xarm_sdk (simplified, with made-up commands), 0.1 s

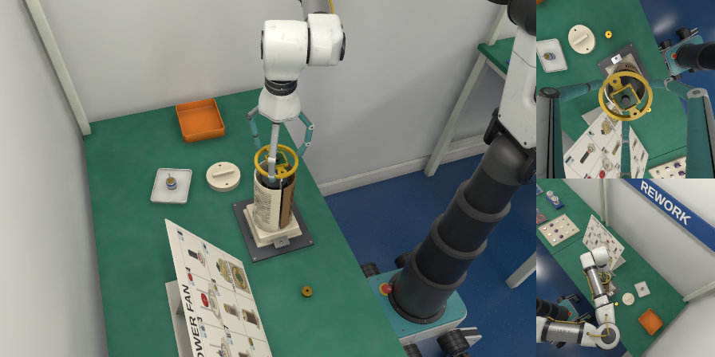R 479 -169 265, 0 0 -100, -55 84 0, 92, tips 0 -52 199, 45 26 200, -46 27 199. Base. Camera 701 428 979, -20 -60 -78, -96 29 3
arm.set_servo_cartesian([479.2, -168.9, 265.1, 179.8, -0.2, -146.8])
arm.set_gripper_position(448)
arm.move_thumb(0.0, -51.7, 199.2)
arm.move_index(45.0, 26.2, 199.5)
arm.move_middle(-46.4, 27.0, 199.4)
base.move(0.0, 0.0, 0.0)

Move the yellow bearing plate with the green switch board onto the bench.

arm.set_servo_cartesian([477.5, -176.1, 269.9, 179.8, -0.2, -146.8])
arm.set_gripper_position(376)
arm.move_thumb(0.0, -39.7, 198.4)
arm.move_index(30.7, 18.2, 198.5)
arm.move_middle(-31.8, 18.0, 198.4)
base.move(0.0, 0.1, 0.0)
